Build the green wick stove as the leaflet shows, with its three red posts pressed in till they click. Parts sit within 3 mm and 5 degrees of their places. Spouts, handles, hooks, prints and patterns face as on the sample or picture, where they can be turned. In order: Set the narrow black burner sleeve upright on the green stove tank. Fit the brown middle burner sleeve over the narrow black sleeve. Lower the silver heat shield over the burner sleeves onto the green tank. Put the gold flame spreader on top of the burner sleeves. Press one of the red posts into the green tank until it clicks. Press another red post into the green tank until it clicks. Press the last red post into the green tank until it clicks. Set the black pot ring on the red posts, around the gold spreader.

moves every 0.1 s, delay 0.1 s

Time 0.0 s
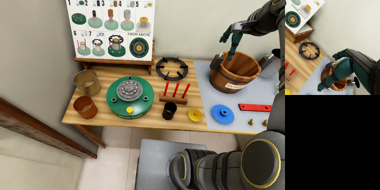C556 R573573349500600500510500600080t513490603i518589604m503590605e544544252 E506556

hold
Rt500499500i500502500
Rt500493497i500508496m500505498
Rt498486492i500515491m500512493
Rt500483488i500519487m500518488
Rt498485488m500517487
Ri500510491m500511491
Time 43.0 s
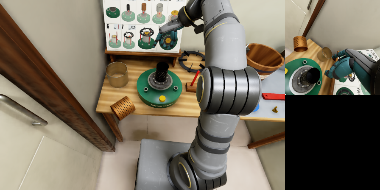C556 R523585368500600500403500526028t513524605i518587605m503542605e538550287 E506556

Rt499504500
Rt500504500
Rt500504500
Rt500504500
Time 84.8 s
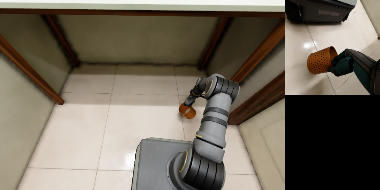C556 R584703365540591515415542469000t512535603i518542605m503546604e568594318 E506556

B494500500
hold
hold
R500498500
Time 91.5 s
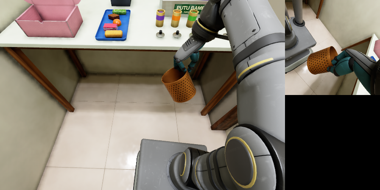C556 R536578328534594502406534493000t512535603i518542605m503546604e540543256 E506556

R500473500e500474500
R500474500e500474499
R501473500e500474499
R501473501e500474500
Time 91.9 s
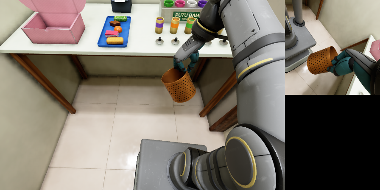C556 R536578328534594502406534493000t512535603i518542605m503546604e540544256 E506556

R501472501e500474500
R501473501e500474500
R501473500e500474499
R500474500e500474499
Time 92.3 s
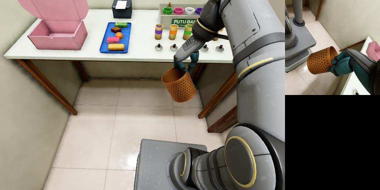C556 R536578328534594502406534493000t512535603i518542605m503546604e540544256 E506556

R500475500e500474499
R500474501e500474499
R501473501e500474500
R501473501e500474500
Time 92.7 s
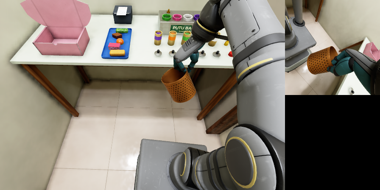C556 R536579328534594502406534493000t512535603i518542605m503546604e540544256 E506556

R501474500e500474499
R501474500e500474499
R500474500e500474499
R500475501e500474499
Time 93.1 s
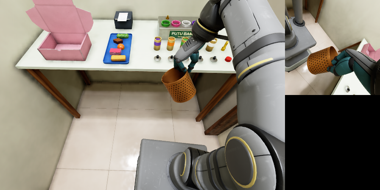C556 R536579328534594502406534493000t512535603i518542605m503546604e540544256 E506556

R500478501e500474498
R501482501e500477498
R501487500e500484498
R501491500e500490499
